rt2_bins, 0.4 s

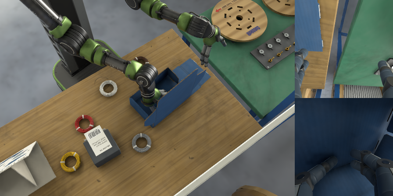R 701 26 28, 28 47 -84, -16 88 44, 23, tips 0 -21 145, 12 20 146, -12 19 147. L 691 367 90, 35 8 -93, -4 100 8, 126, tips 0 75 146, 12 -74 146, -12 -74 146. Base. Camera 1024 -372 1217, -30 28 -91, 67 74 0

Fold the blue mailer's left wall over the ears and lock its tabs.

0 128 128 128 128 128 128 153 128 128 128 128 128 128 128 128 128 126 144 94 131 128 129 0 128 128 128 128 128 128 128 128 128 128 128 128
